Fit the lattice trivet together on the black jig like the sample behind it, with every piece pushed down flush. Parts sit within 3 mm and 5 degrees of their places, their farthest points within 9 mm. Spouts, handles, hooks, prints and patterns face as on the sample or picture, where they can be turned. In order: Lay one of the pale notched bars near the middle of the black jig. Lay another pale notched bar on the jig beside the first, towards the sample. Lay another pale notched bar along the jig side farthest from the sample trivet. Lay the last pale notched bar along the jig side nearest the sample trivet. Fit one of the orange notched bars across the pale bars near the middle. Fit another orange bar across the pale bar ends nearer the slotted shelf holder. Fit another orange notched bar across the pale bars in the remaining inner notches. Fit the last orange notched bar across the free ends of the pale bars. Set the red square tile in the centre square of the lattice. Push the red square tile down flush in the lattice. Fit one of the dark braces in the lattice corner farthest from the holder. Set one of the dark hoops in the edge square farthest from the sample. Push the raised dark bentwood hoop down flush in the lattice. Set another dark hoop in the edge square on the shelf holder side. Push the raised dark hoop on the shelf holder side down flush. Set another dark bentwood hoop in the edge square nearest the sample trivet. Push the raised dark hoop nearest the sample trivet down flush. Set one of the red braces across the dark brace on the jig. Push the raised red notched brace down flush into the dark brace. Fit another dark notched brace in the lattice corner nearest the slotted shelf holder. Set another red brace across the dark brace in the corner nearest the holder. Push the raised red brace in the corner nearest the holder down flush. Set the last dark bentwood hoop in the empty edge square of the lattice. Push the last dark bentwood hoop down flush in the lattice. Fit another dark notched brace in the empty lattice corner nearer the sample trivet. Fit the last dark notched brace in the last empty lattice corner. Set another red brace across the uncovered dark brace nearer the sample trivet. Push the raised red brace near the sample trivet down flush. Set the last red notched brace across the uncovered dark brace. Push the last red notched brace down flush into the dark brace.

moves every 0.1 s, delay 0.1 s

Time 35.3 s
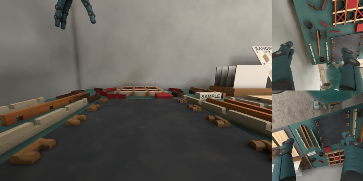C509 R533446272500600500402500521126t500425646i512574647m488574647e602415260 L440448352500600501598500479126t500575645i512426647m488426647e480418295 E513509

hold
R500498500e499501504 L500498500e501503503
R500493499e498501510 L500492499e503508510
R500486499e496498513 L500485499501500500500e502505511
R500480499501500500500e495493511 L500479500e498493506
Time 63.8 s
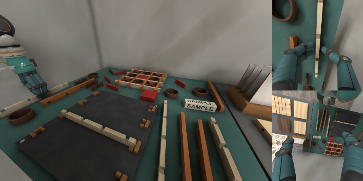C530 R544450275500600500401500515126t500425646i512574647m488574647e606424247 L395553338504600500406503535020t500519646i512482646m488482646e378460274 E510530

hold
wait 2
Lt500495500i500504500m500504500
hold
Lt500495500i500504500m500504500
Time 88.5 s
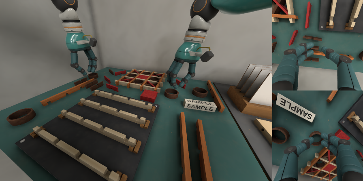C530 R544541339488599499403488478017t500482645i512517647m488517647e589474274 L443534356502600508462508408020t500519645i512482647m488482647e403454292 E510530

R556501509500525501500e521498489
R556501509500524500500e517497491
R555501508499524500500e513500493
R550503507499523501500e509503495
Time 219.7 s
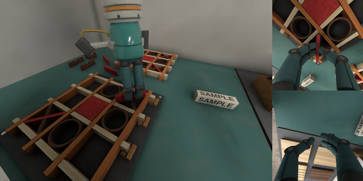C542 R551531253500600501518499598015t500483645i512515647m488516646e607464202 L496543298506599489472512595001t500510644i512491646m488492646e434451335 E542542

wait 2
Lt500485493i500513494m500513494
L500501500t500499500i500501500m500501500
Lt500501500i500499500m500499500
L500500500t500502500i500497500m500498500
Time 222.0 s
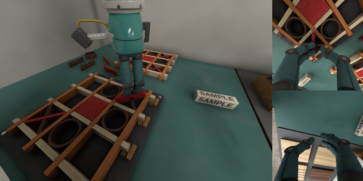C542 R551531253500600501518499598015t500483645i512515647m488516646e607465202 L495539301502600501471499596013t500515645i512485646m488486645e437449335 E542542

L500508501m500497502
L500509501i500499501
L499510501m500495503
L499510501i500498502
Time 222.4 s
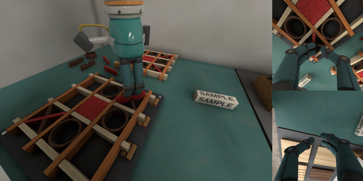C542 R551531253499600501518499598015t500483645i512515647m488516646e607465202 L495541301502600501471499596011t500516645i512487645m488488645e437450335 E542542

L499511501i500497503m500493504
L499512501i500496503m500492504
L499513502m500491504e506505502
L500509502
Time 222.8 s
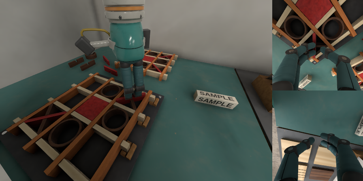C542 R551531253499600501518499598015t500483645i512515647m488516646e607465203 L495543300502600501471500596012t500516645i512485646m488487646e438451336 E542542

Lm500493502
Lt500501501m500492503
hold
hold
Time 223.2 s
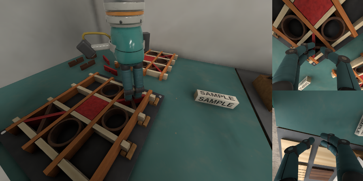C542 R551531253500600501518499598015t500483645i512515647m488516646e607464203 L495543301502600501471499596013t500515645i512485646m488486647e439450336 E542542

L499492501t500511500i500489501m500483501
L497480504501499500500t500522500i500478501m500471501
L487477518501493500500t500525500i500475499m500474498
L476483534500487500500t500517500i500483499m500486498
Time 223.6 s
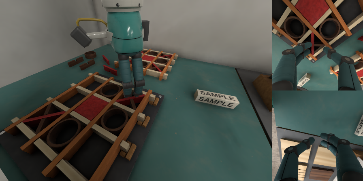C542 R551531253499600501518499598015t500483645i512515647m488516646e607464202 L492536304501600502467499594051t500533646i512468648m488463648e432446334 E542542

L470491544500484500500i500492499m500497499
L467498546500482501500
L467501547500482501500
L468502547500483500500m500501500
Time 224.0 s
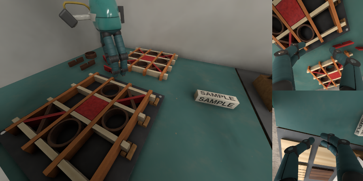C542 R551531253499600501518499598015t500483645i512515647m488516646e607464202 L478534324501600502444499583064t500541646i512460647m488459647e411444328 E542542

L467503547500483500500e471495485
L467503547501482501500
L468502548501482501500
L467504547500482501500
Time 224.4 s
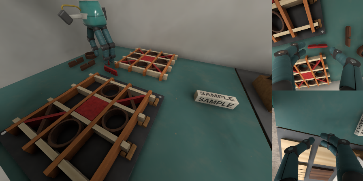C542 R551531253500600501518499598015t500483645i512515647m488516646e607464202 L463535344500600502424499565064t500541646i512460647m488460647e400443322 E542542

L467503547501483500500
L467502547501483500500
L467502548501482500500
L468503547501483500500
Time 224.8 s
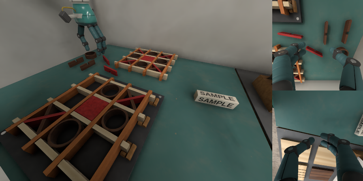C542 R551531253500600501518499598015t500483645i512515647m488516646e607464202 L448536365500600502409499542064t500541646i512460647m488460647e398445321 E542542

L468504546501483500500
L470505543500484500500e512505509
L478508532500488501500
L487509520501492501500
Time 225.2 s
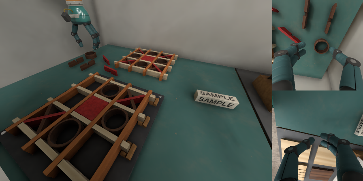C542 R551531253499600501518499598015t500483645i512515647m488516646e607464202 L435538383500600502402499521064t500541646i512460647m488460647e402447324 E542542

L494507509
L498503502501499500500
hold
hold
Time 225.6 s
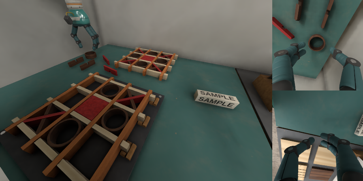C542 R551531253500600501518499598015t500483645i512515647m488516646e607464202 L434540385499600503401499517064t500541646i512460647m488460647e403448325 E542542

hold
L501504499500500499500
L502509499
L502514499499500498500
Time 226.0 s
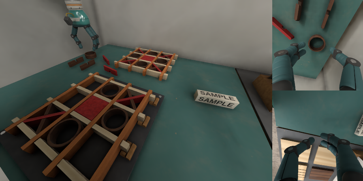C542 R551531253500600501518499598015t500483645i512515647m488516646e607464202 L434542385500600503401500517064t500541646i512460647m488460647e403449325 E542542

L501516499
L500515499
L500512500
L500507500
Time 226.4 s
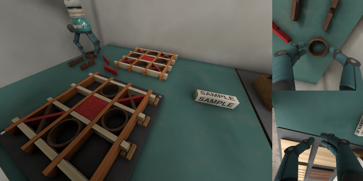C542 R551531253500600501518499598015t500483645i512515647m488516646e607464202 L434548384501600502401501517064t500541646i512460647m488460647e405451327 E542542

hold
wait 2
Lt500495500i500505500m500505500
hold
Lt500495500i500505500m500505500
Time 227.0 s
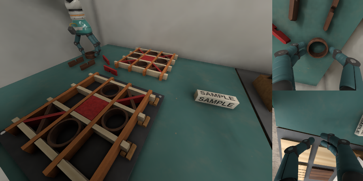C542 R551531253500600501518499598015t500483645i512515647m488516646e607464202 L434549384501600502401501517058t500538646i512463647m488463647e405452327 E542542

Lt500495500i500505500m500505500
Lt500495500i500505500m500505500
Lt500499500i500501500m500501500
Lt500486497i500510498m500510498
Lt500473492i500520495m500520495
Lt500463486i500528492m500529492
Lt500465486m500528492
